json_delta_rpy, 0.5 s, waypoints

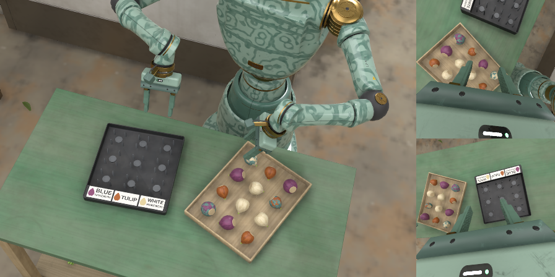R 595 -152 305, 48 12 -87, 25 -97 0, 63. L 546 131 227, 17 -43 -89, -93 -37 0, 57. Base. Camera 1446 366 1739, -49 -20 -85, -43 90 3

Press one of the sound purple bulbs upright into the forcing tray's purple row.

{"right": {"position": {"x": -0.8, "y": 0.3, "z": -115.9}, "rotation": {"roll": 0.2, "pitch": 0.5, "yaw": 0.0}}, "left": {"position": {"x": -0.8, "y": 0.0, "z": -115.0}}, "base": {"forward": -0.1, "left": 0.0, "turn_left": 0.0}}
